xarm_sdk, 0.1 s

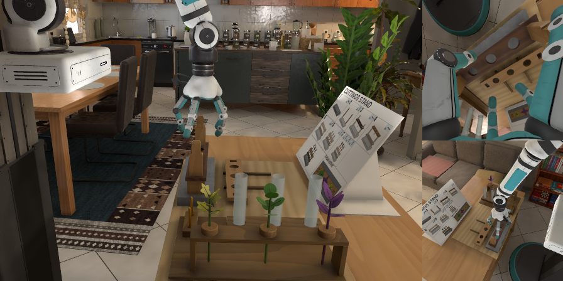R 444 101 183, -1 0 -100, 100 2 -1, 95, tips 0 -56 147, 112 -36 129, 33 45 146, -33 45 147, -110 -35 132. Base. Camera 494 -875 475, -2 95 -32, 100 3 2
arm.set_servo_cartesian([444.3, 101.4, 182.6, -179.3, 0.1, 91.0])
arm.set_gripper_position(510)
arm.move_thumb(0.0, -55.6, 146.8)
arm.move_index(112.4, -36.4, 129.1)
arm.move_middle(32.6, 44.7, 146.3)
arm.move_ring(-32.7, 44.7, 146.6)
arm.move_little(-110.2, -35.5, 131.7)
base.move(0.0, 0.0, 0.0)

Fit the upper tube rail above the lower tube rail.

arm.set_servo_cartesian([479.0, 107.0, 205.4, -179.0, 0.2, 91.0])
arm.set_gripper_position(514)
arm.move_thumb(0.0, -56.4, 146.9)
arm.move_index(112.5, -36.3, 129.1)
arm.move_middle(32.7, 45.0, 146.3)
arm.move_ring(-32.8, 45.1, 146.7)
arm.move_little(-113.6, -36.5, 128.3)
